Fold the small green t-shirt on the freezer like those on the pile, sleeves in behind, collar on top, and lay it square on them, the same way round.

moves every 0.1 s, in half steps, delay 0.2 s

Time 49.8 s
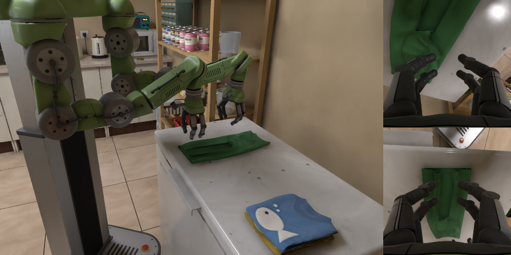C524 R502610489500600501456499590040t519472647i518528646m482528646r482472647e440573450 L542609523489599509420486559040t518528647i518472647m482473647r482528647e474567522

hold
R498498499 L498498499
B501498503
B504493514
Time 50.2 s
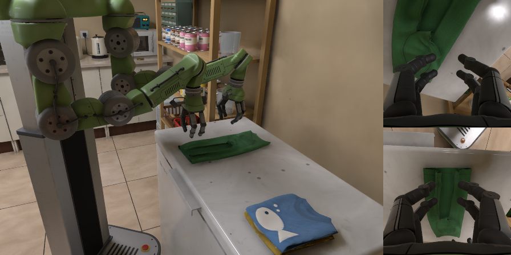C524 R502609489500600500456500590040t519472647i518528646m482528646r482472647e440572451 L542609523489599508420487559040t518528647i518472647m482473647r482528647e474566522

B509484531
B514475547
B518468558
B520465564
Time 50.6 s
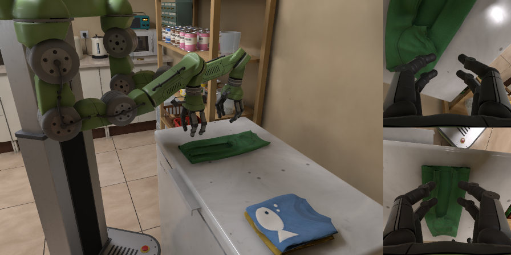C524 R503609492500600499450501587040t519472647i518528646m482528646r482472647e442572449 L540609528489599507417487554040t518528647i518472647m482473647r482528647e473566522

B520465565
B518469559
B514475548
B509483532
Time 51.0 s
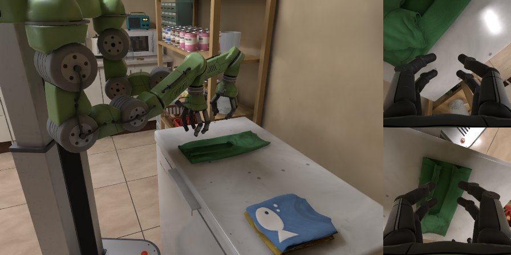C524 R505609493500600500435500576040t519472647i518528646m482528646r482472647e452572441 L535608535488599505408487537040t518528647i518472647m482473647r482528647e470566519

B504493514
B501499503
B500500501
B501498503
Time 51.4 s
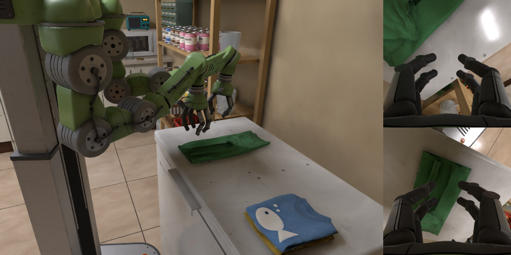C524 R505609495500600500429500570040t519472647i518528646m482528646r482472647e458572438 L532609540487599504405487530040t518528647i518472647m482473647r482528647e467566517

B501497505
B502496507
B502495508
B503495509
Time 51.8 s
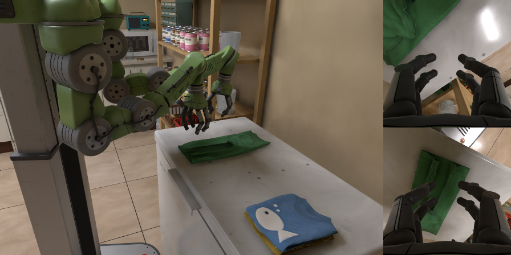C524 R505609496500600500428500570040t519472647i518528646m482528646r482472647e459572438 L531609541487599504405487529040t518528647i518472647m482473647r482528647e467566517

B503494511
B504494512
B504493513
B504492514
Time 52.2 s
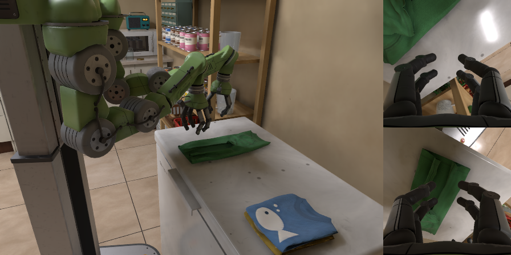C524 R505609496500600500426500567040t519472647i518528646m482528646r482472647e461572438 L530609542487599503404487526040t518528647i518472647m482473647r482528647e467566517

B504492515
B504492515
B504491516
B505490517
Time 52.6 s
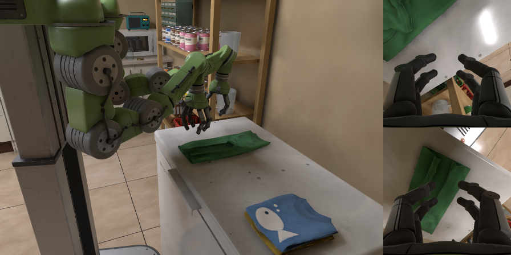C524 R505609497500600500423500564040t519472647i518528646m482528646r482472647e463572437 L528609544487599503403487522040t518528647i518472647m482473647r482528647e466566516

B505491518
B505491517
B505490517
B505490518
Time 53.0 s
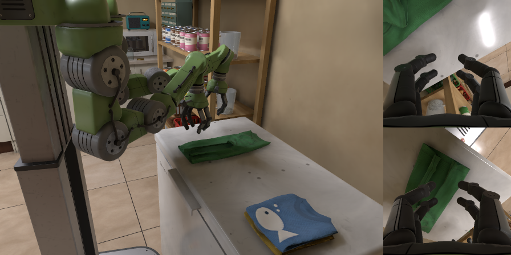C524 R505609498500600500420500560040t519472647i518528646m482528646r482472647e467572436 L526609546487599502402487516040t518528647i518472647m482473647r482528647e465566515

B505491518
B505491517
B505491517
B505491516
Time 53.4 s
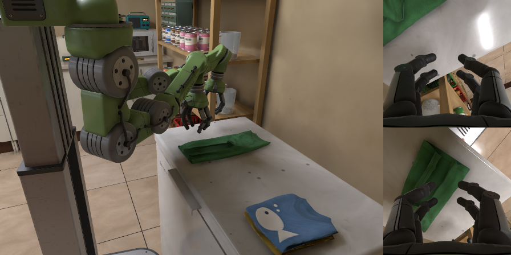C524 R505609499500600500417500556040t519472647i518528646m482528646r482472647e470572435 L523609548487599501402487511040t518528647i518472647m482473647r482528647e465566514

B504492515
B504492515
B504492514
B504493513
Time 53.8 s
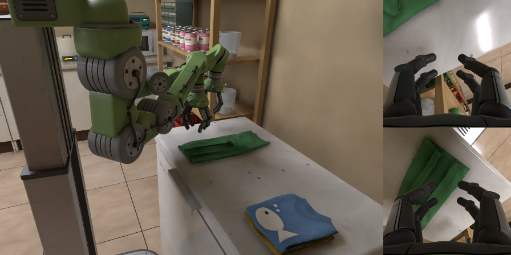C524 R505609500500600500414500552040t519472647i518528646m482528646r482472647e473572434 L521609550487599501401487507040t518528647i518472647m482473647r482528647e464566513

B503494512
B503494511
B503495509
B502496508
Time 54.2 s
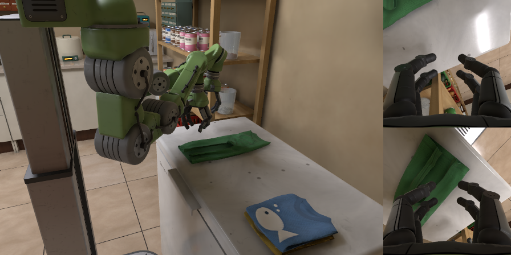C524 R505609501500600500412500548040t519472647i518528646m482528646r482472647e476572434 L519609551487599500401487503040t518528647i518472647m482473647r482528647e464566512

B501496507
B501497505
B501498503
hold
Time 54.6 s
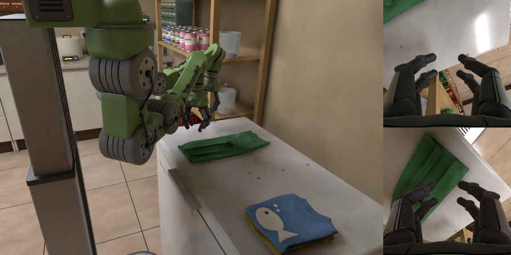C524 R505609501500600500411500546040t519472647i518528646m482528646r482472647e478572433 L518609552487599500401487500040t518528647i518472647m482473647r482528647e463566511

hold
hold
hold
hold
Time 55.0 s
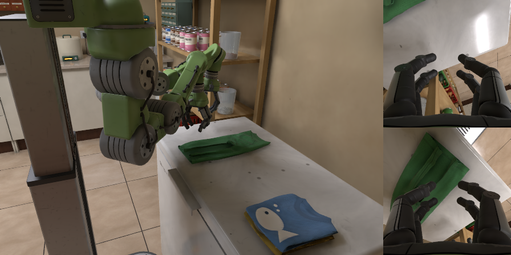C524 R505609501500600500411500546040t519472647i518528646m482528646r482472647e478572433 L517609552487599500401487500040t518528647i518472647m482473647r482528647e463566511

hold
hold
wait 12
R499500494500496500500 L495498492500512500500
R498500492500492500500 L493500486498524499500
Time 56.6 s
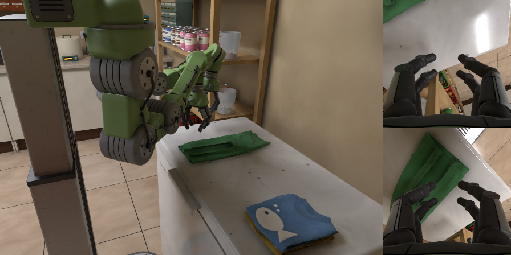C524 R505609501500600500411500546040t519472647i518528646m482528646r482472647e478572433 L517609552487599500401487500040t518528647i518472647m482473647r482528647e463566511

R499500490503490499500 L492502483499528497500
R498500489503490499500 L491500480499528497500
R498502489501490498500 L490500479498530499500
R498502489501488498500 L490502479498532499500
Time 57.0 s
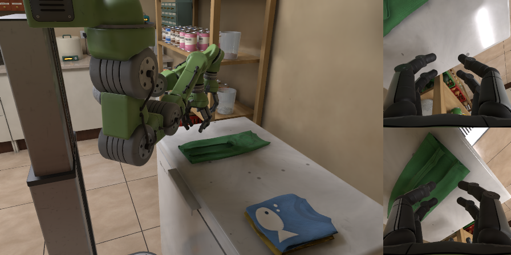C524 R505610500500600501409500542040t519472647i518528646m482528646r482472647e478572432 L517609550488599501402488514040t518528647i518472647m482473647r482528647e461567509

R498504489500488500500 L490504479498532499500
R499502490500490500500 L491502477498532499500
R499502487503490499500 L489502476499532497500
R497502486503488499500 L487504475499532497500
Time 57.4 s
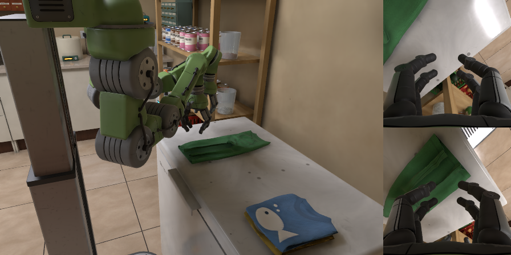C524 R505610498501600501406500534040t519472647i518528646m482528646r482472647e477573430 L515610546489599503408489537040t518528647i518472647m482473647r482528647e457568506

R497504486500488500500 L487502472498534499500
R499502487500488500500 L487502472498534499500
R500504486501488498500 L487504472498534499500
R498504484503488499500 L487504472498534499500
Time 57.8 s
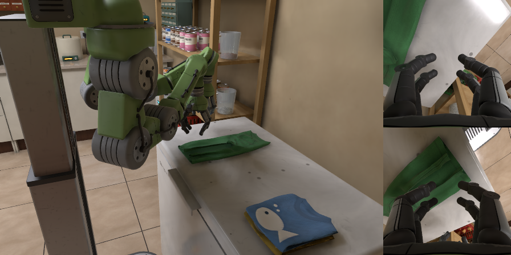C524 R505611496501600502403500525040t519472647i518528646m482528646r482472647e476574427 L512610540492600505421491561040t518528647i518472647m482473647r482528647e453570502

R498504484502488501500 L485504471498536499500
R498502484500486500500 L485504469498536499500
R498504484501486498500 L486504467499536497500
R498504484501488498500e496514488 L486504470499536497500
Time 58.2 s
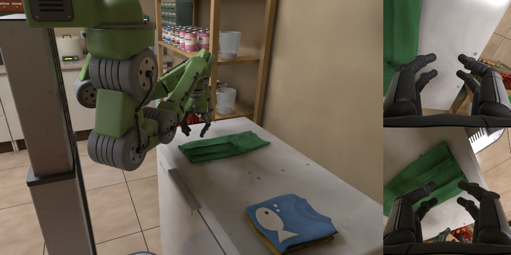C524 R505612493500600503401500515040t519472647i518528646m482528646r482472647e476575424 L509612535495600505440493580040t518528647i518472647m482473647r482528647e448574499

R498504484501488498500 L485504469498538499500
R498506484500488500500 L485504469498538499500
R498506484502486501500 L485506469498536499500
R498504484503486499500 L485506469498536499500e477514488
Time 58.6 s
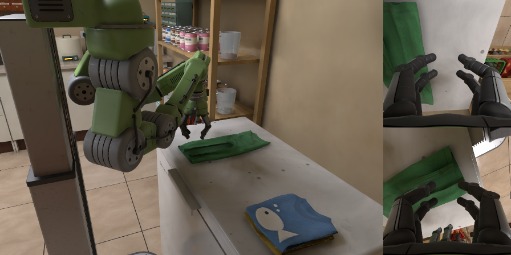C524 R505613490501600504400501506040t519472647i518528646m482528646r482472647e475577421 L507613528498600506465494593040t518528647i518472647m482473647r482528647e443577495

R498504484501488498500 L485504469498538499500
R498504484501488498500e498512489 L485504469497538498500e487502494
R498502484501486498500e496510488 L485504469497536498500
R497504482500486500500 L485504471499536497500
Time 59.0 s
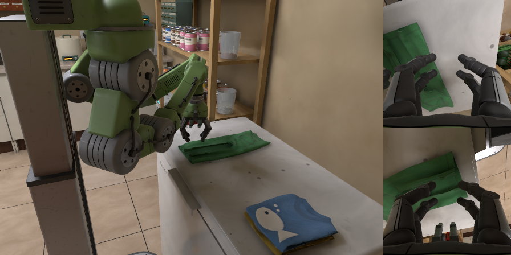C524 R505614487501600506400501496040t519472647i518528646m482528646r482472647e474578418 L504614522501600505492496600040t518528647i518472647m482473647r482528647e437580492

R498504484502488501500 L485504471499536497500
R498504484502488501500 L485504471498536499500
R497504486501488498500 L486504470498536499500
R499504487501488498500 L487504472498536499500
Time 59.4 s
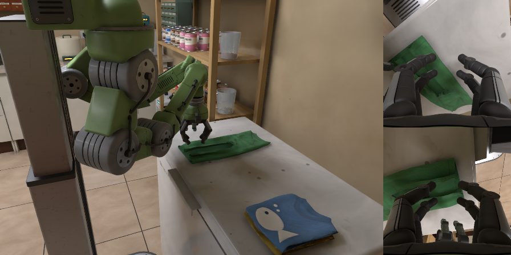C524 R504616484500600507401501486040t519472647i518528646m482528646r482472647e473580415 L501615515504600503520496598040t518528647i518472647m482473647r482528647e432581490

R499504487500488500500 L486504474498536499500
R499504487500488500500 L486504474498534499500
R499504487501488498500 L486504474497534498500
R497504486503488499500 L487504475497534498500
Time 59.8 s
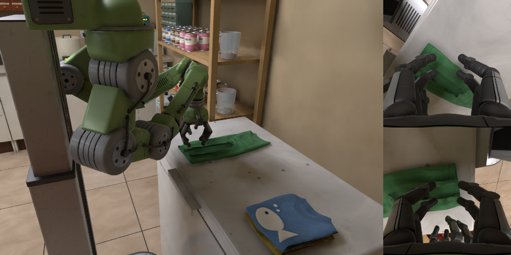C524 R504617481500600507403502477040t519472647i518528646m482528646r482472647e472580413 L498616510505600501546497589040t518528647i518472647m482473647r482528647e427581488

R499502487503488499500 L489502476499532497500
R498502489500488500500 L488504478499532497500
R498502489500490500500 L489504481498530499500
R498504489501490498500 L490502482498530499500
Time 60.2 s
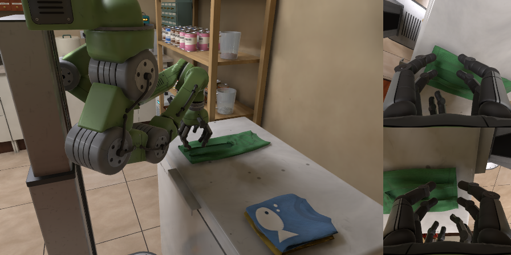C524 R504617479500600509405503468040t519472647i518528646m482528646r482472647e471581410 L496617505507600498566497575040t518528647i518472647m482473647r482528647e422581487

R498502492501490498500 L492502483498530499500
R498502492500490500500 L492502483498530499500
R500502493500490500500 L492502483498528499500
R500502493503490499500 L493502486499526497500
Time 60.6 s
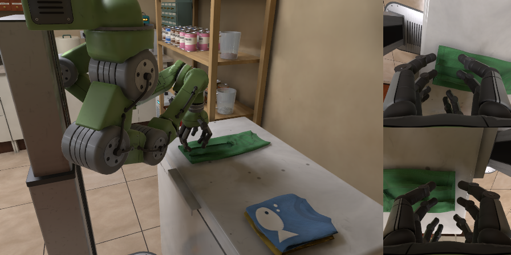C524 R504618477500600509408503461040t519472647i518528646m482528646r482472647e470581408 L494618501507600495582497558040t518528647i518472647m482473647r482528647e419580486

Re500512500 L495500492499516497500
R498500496500498500500
hold
hold
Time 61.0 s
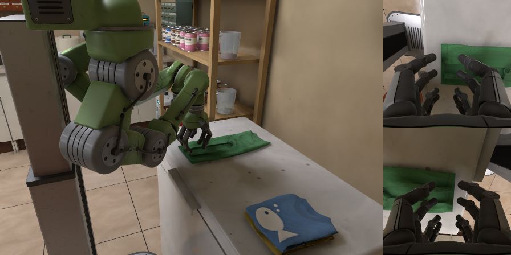C524 R504618476499599510410504456040t519472647i518528646m482528646r482472647e469582406 L493618498507600493590496544040t518528647i518472647m482473647r482528647e417580486

hold
hold
L498500499
hold
L500500500
R500498500
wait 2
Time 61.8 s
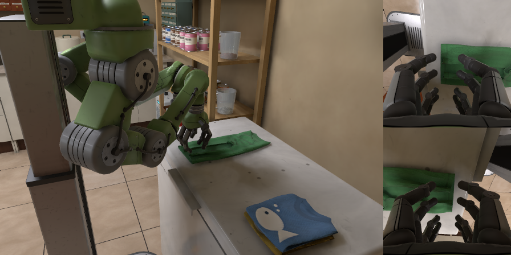C524 R504619476499600510410503456040t519472647i518528646m482528646r482472647e469582407 L493619499507600493589496545040t518528647i518472647m482473647r482528647e417580486

R498510499 L498508499502500501500
R498520499e498504499 L500518500e502522501
R499526497499502497500 L500526500
R499530497 L501530498503500499500
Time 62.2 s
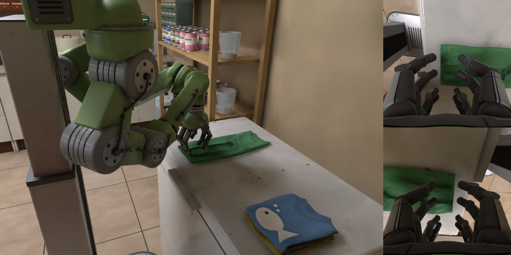C524 R504620476499600509410503456040t519472647i518528646m482528646r482472647e469582407 L493620499507600494589497545040t518528647i518472647m482473647r482528647e417580486

R500532500499500497500 L501532498
R500532500 L503532499
R501526498499500497500 L503528499501500498500
R501520498 L500522500
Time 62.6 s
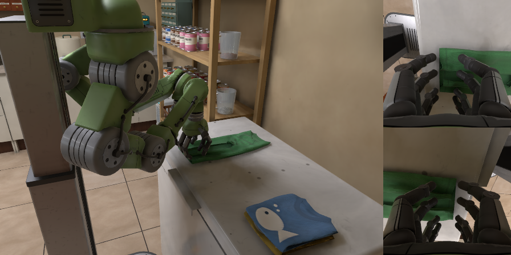C524 R504627476501600509410505456040t519472647i518528646m482528646r482472647e469585406 L493627499507600495589496545040t518528647i518472647m482473647r482528647e417586486

R498512499 L498512499503500499500
hold
hold
hold
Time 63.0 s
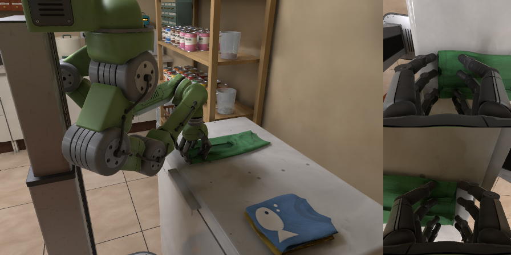C524 R504631476502600508410505456040t519472647i518528646m482528646r482472647e468588405 L494631499507600497589495545040t518528647i518472647m482473647r482528647e417588486

hold
hold
hold
R500500500
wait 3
Ri500499500r500501500 Li500501500
R498502499 L500502500
R500506500
R500508500 L498502499
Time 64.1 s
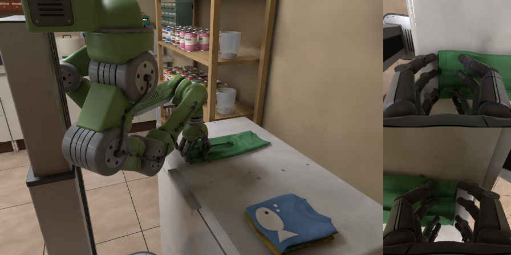C524 R505631476502600509410505456040t519472647i518528646m482528646r482472647e468588405 L494631499507600497589495545040t518528647i518472647m482473647r482528647e416588486

R498508499t500501500 L499502497
R497506501
R497508501t499501500 L500502500
R498508499 L500504500
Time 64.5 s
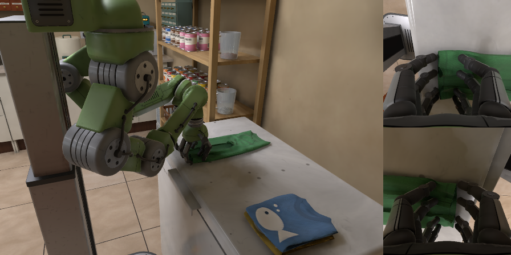C524 R505632476502600509410506456039t519472647i518527646m482528646r482473647e468588405 L494631499507600497589495545039t518528647i518473647m482473647r482528647e416589486

Ri500501501r500499500 Lr500499500
L500502500
L500504500
R498506499 Lr500500499
R500506500 L500504500
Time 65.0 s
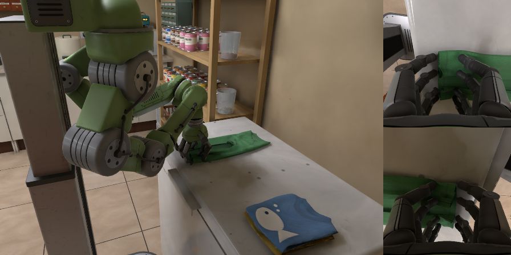C524 R505632476502600508410506456038t518473647i518527646m482528646r482473647e468588405 L494632499508600497589495545039t518528647i518473646m482473647r482527647e417589486

R502506501t501500500i500502502 L502504501
R502506501t501502500i500499501m500497500r500502500 L503504502t500498499i500502500m500504499r500498500
R503506502t500506499i500491499m500491498r500509498 L505504503t500494498i500509498m500510497r500492498
R506508502t500513496i500481494m500481494r500519494 L505504503t500488496i500518495m500519494r500482495
R506506502t500520493i500471489m500473489r500528489 L505504503t500481494i500527490m500526490r500474491
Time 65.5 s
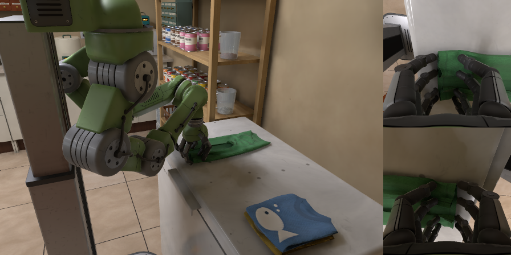C524 R505632476502600508410505456038t519474646i518527646m482527646r482473646e469588406 L494632499507600497589495545038t518526646i518472646m482474647r482526646e417589486

Rt500519493i500474489m500475490r500525490 L503504502t500479492i500529487m500528487r500471487
R502502501t500510497i500487496m500487496r500513496 L503502499t500486496i500518493m500518493r500482493
R502502501t500503500i500497501m500493499r500507499 L503502499t500493499i500508498m500512496r500488496
R502506501t500500502i500501503m500497501r500503501 L502504501t500497501i500502501m500507499r500493499
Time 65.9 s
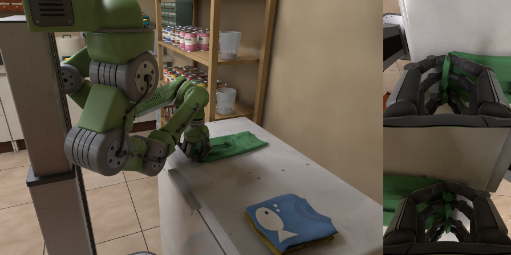C524 R506633477502600508410505456000t518490641i518506640m482509641r482491641e469589406 L496633500507600497589495545000t518511641i518494639m482491641r482509641e418589486

R504506500i500502502 L503504502i500502501m500506499r500494499
R504506500t500499502i500503502m500499501r500501501 Lt500500501i500500501m500504500r500497500
R506508502t500499502i500501501m500498500r500502500 L505506503t500500501i500501501
Rt500498502i500501501m500499500r500501500 L505506503i500500501m500503500r500498500
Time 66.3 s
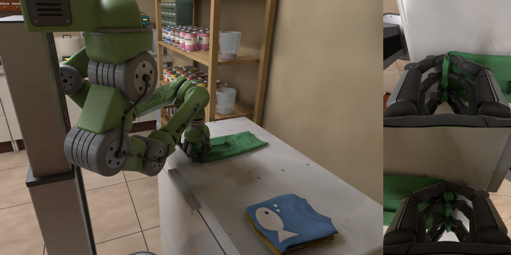C524 R506633477502600509410506456001t518491643i518507643m482510643r482490643e469589407 L496633500508600497589495545001t518510643i518493642m482490643r482509643e419590486

R504506500t500500501i500496499m500494498r500505499 L505504503t500497500i500505499m500508498r500492498
R506508502t500501500i500494498m500493498r500506498 L505504503t500496500i500507498m500510497r500490497
R506508502t500507498i500485494m500484494r500515494 L506506502t500490496i500517493m500519491r500481492
R506506502t500515492i500474485m500472485r500526485 L506506502t500481490i500528484m500531482r500470482
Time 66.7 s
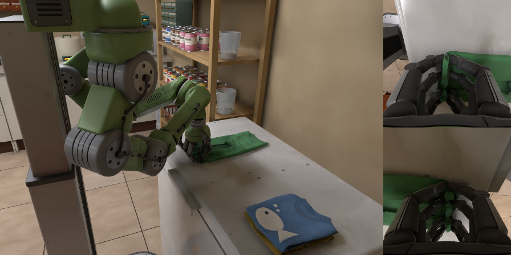C524 R507633478502600509410506456001t518492643i518509644m482511644r482491644e470589407 L497632500508600497589495545002t518509643i518491643m482490644r482510644e420590486

Rt500518490i500471482m500469481r500530482 L503504502t500480489i500529482m500532480r500469481
R504508500t500518490i500470482m500469481 L503504502i500529482
Rt500518490i500471482 Lr500469481
Rr500530482
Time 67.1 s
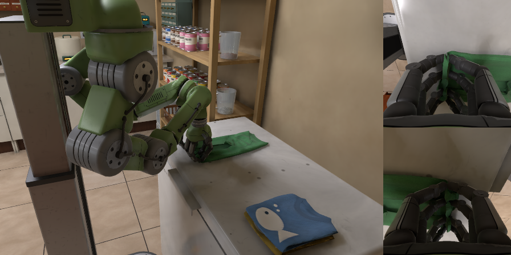C524 R508633478502600509410506456000t518494643i518508644m482509644r482492644e470589408 L498632501507600497589495545000t518508644i518492643m482491644r482509644e421590487

R501506498
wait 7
R500498500 L500498500
R502488501 L502488501
R504480500501500498500t500518490m500469481 L504480500499500497500
R504474500 L504474500
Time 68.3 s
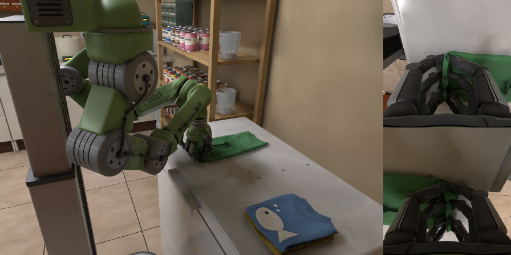C524 R508632478502600509410506456000t518494643i518507644m482509644r482492644e470588408 L498632501507600497589495545000t518508644i518492644m482491644r482508644e421589487

R504472500 L504472500501500498500
R505472503501500498500i500471481 L506470502501500498500e512494503
R509470504 L509470504501500498500e515496503
R513468506499500497500 L515468507502500497500
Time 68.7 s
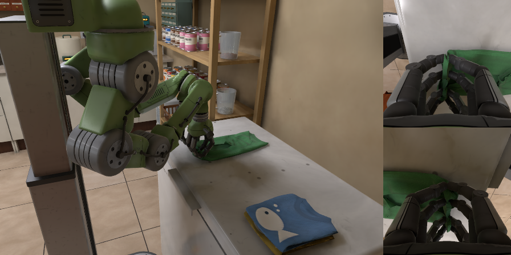C524 R510627479503600509410507456000t518494643i518507644m482509644r482492644e471586409 L499626501509600497589494545000t518508644i518492644m482491644r482508644e422588487

R519466507500500496500e511492516 L518468509
R521468509 L521468509501500498500e527494506
R526466512502500497500 L526466512502500497500e535496508
R529466514 L529466514e537494509
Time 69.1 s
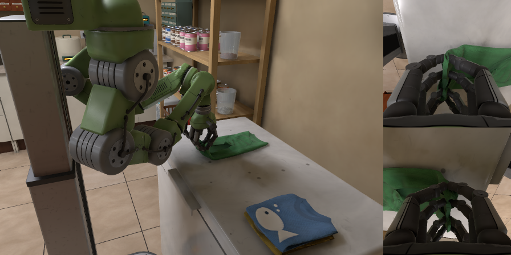C524 R513620481505599510411509456000t518494643i518507644m482509644r482492644e473583412 L503620503510599498589492544000t518508644i518492644m482491644r482508644e426586488

R534466514502502497500 L534466514502498497500
R537468517e527490529 L537468517
R540472519502500497500 L540470519500500496500
R544472521 L544472521
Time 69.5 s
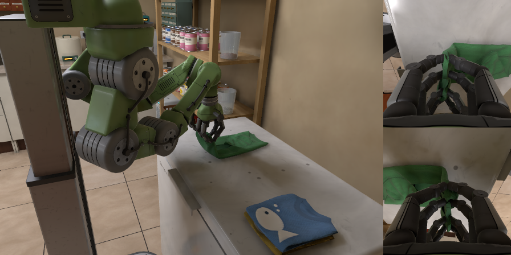C524 R520613484507599511410511457000t518494643i518507644m482509644r482492644e476579416 L510613506512599499589489545000t518508644i518492644m482491644r482508644e434584490

R548474521502500497500 L546476520502500497500
R550476523502500494500 L550478523503500495500
R552482522 L552482522
R554486523502500497500 L553484525502500494500
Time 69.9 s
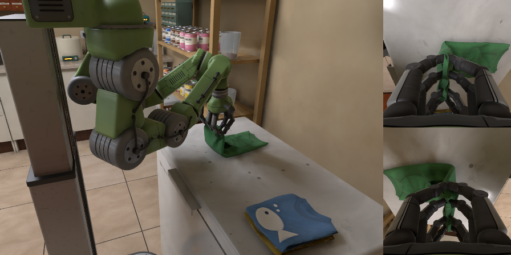C524 R531607489508599512411513457000t518494643i518507644m482509644r482492644e483576423 L520607511514599500589487545000t518508644i518492644m482491644r482508644e443580493

R553490525503500495500 L555490526
R553494525 L553494525503498495500
R554500523503500495500 L551500524
R550504523 L550504523503500495500
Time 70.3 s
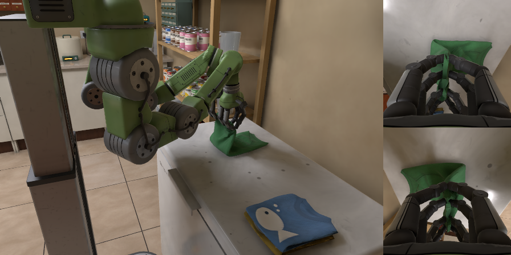C524 R543605495511599512411516457000t518494643i518507644m482509644r482492644e490573430 L532605517517599500588485545000t518508644i518492644m482491644r482509644e455578496

R548508521503502495500r500531481 L548508521502500494500
R545510519 L546512520
R540514519503500495500 L543514518503500495500
R539518518 L537518517503500495500
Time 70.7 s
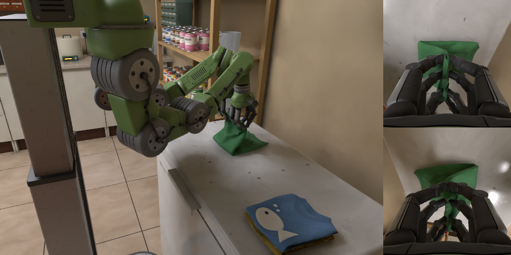C524 R554606500514598514411518458000t518494643i518507644m482509644r482492644e497571436 L544606523519598502588482545000t518508644i518492644m482491644r482509644e464579500

R535522513502500497500 L532522513
R530524512502500497500 L530522512500500496500
R524526511503500495500 L525524509502500494500
R521524509m500469481 L521526509
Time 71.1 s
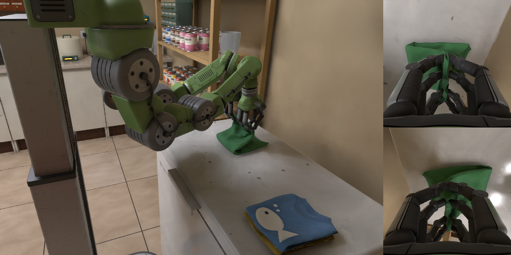C524 R562610504515598514412520458000t518494643i518507644m482509644r482492644e503571440 L551610526521598503587480545000t518508644i518492644m482491644r482509644e471580502

R517524506502500497500 L516526508502500497500
R514526504502500497500 L513524506502500497500
R511526502502500497500 L509524504502500497500
R508524503 L508524503502498497500
